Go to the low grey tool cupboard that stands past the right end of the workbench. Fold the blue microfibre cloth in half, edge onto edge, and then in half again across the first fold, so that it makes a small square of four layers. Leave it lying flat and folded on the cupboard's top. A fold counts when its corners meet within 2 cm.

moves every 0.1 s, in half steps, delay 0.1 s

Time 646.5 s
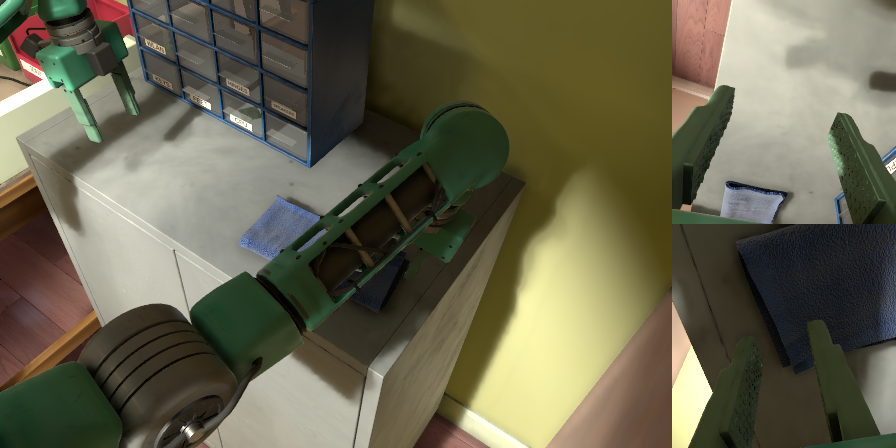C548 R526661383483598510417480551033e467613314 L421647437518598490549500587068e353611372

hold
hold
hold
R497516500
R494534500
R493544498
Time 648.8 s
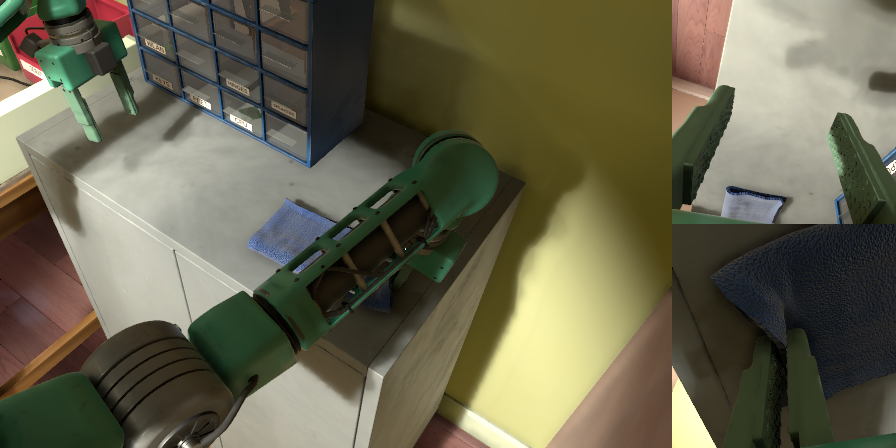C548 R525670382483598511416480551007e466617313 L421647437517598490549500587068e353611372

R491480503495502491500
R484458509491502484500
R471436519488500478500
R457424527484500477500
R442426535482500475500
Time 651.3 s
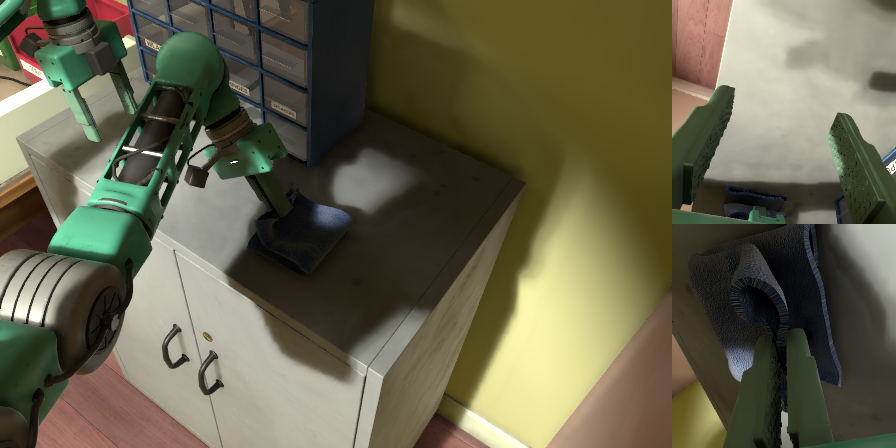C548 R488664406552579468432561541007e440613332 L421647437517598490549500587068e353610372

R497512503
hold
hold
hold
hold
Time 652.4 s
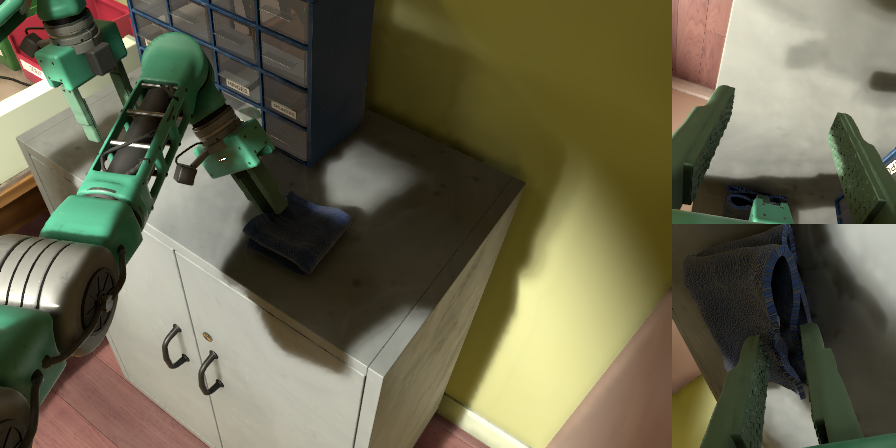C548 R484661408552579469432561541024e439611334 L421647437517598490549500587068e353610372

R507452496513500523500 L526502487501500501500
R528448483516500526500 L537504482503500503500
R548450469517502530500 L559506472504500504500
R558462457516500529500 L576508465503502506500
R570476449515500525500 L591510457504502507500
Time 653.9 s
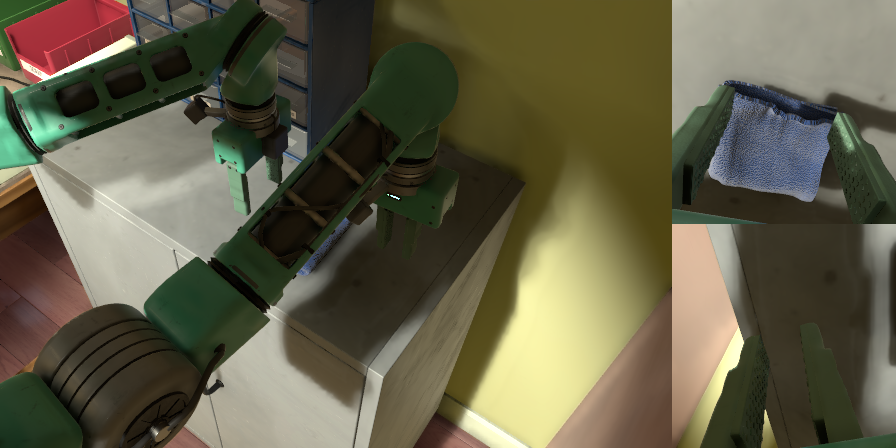C548 R527646375502600499414502552024e461610312 L481656408500600500551500586068e393600373

R515500489501500504500 L520546492
R503500497 L504552499
L501542501
L501524501
L500510500
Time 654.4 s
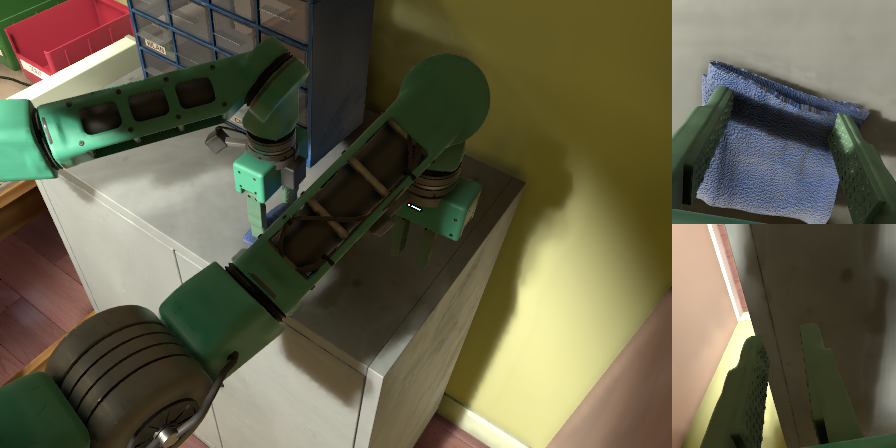C548 R529646374500600500414500552024e463610311 L484666407500600500551500586068e395602373

hold
hold
L497486500
Re500502500 L494466500499502501500e497482500
L481450506
L463446513501500501536
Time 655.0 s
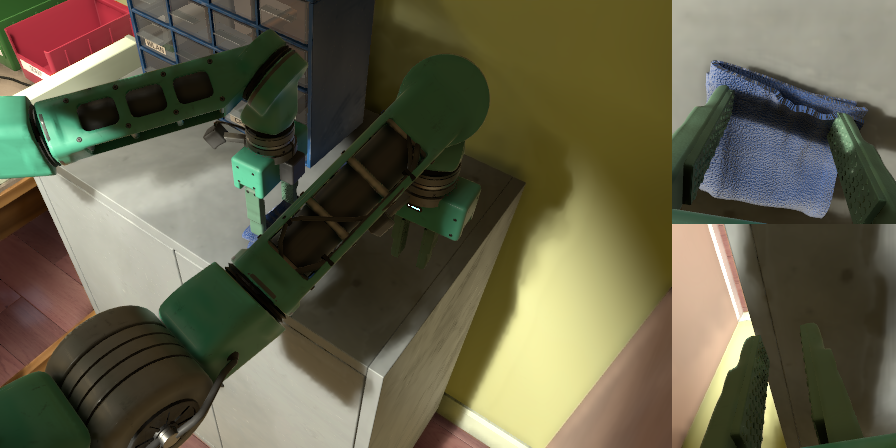C548 R529646374500600500414500552024e463610311 L482660407500600500552500585068e394600373

L440448520501500501500
L427450524
L434458523
L450470517
L474486508
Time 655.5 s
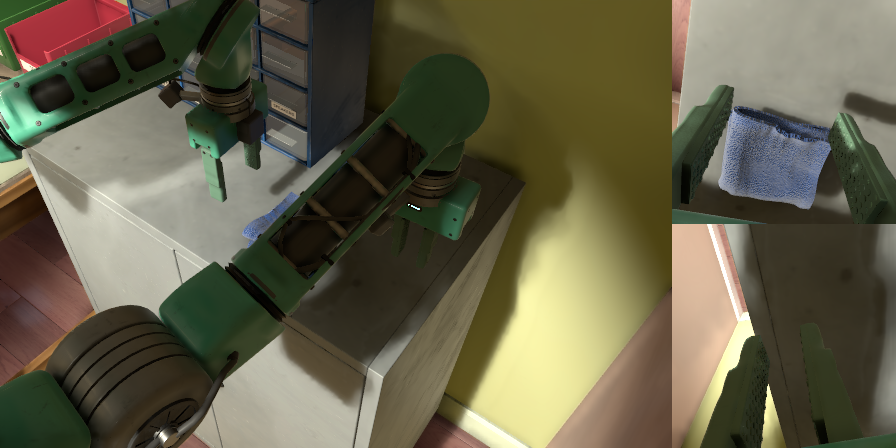C548 R528646374500600500414500552024e463610311 L468649412500600500552500585076e383603373

L490494504
hold
hold
hold
hold
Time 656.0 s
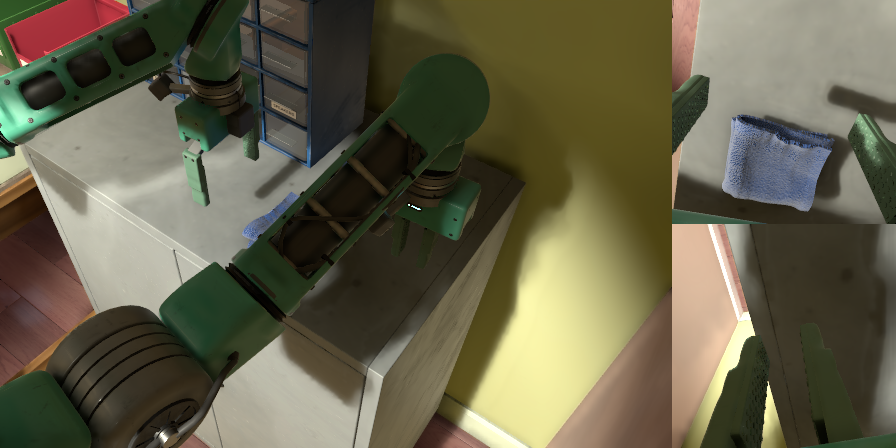C548 R529646374500600500414500552024e463610311 L466648413500600500552500585104e382603373

hold
hold
hold
hold
hold
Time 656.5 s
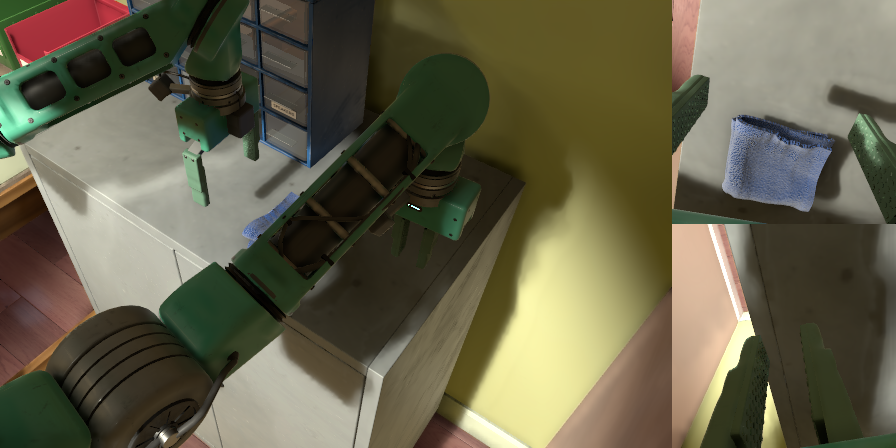C548 R529646374500600500414500552024e463610311 L466648413500600500552500585104e382603373

hold
hold
hold
hold
hold
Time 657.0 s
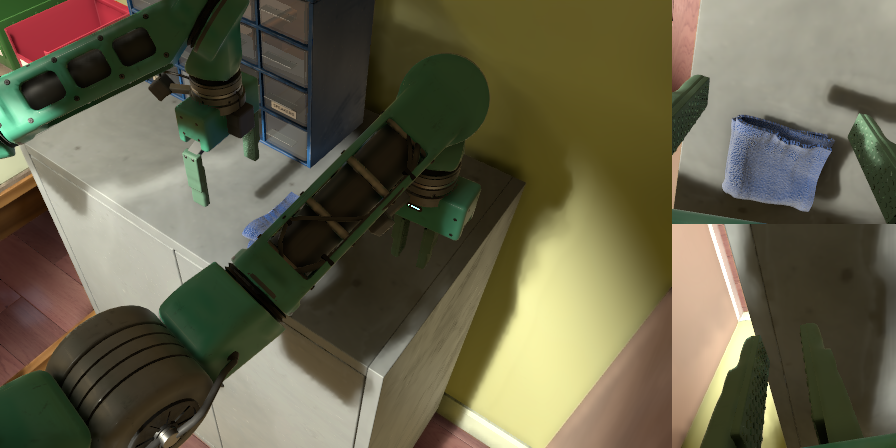C548 R529646374500600500414500552024e463610311 L466648413500600500552500585104e382603373

done
